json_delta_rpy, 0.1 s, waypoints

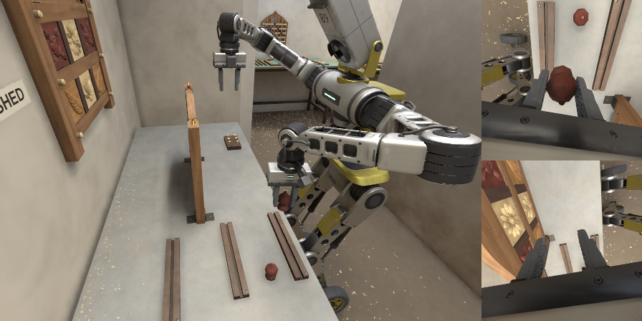R 449 -140 441, 1 0 -100, -100 -1 -1, 46. L 356 270 222, 0 0 -100, 99 -17 0, 37. Base. Camera 602 776 695, -19 -83 -53, -98 20 3

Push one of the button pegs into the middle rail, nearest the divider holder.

{"right": {"position": {"x": -0.9, "y": -6.3, "z": -7.0}, "rotation": {"roll": 0.0, "pitch": 0.8, "yaw": -0.3}, "grip": 0.29}, "left": {"position": {"x": -0.5, "y": 0.5, "z": 0.1}, "rotation": {"roll": 0.2, "pitch": 0.0, "yaw": 0.2}, "grip": 0.25}, "base": {"forward": -0.1, "left": 0.0, "turn_left": 0.0}}
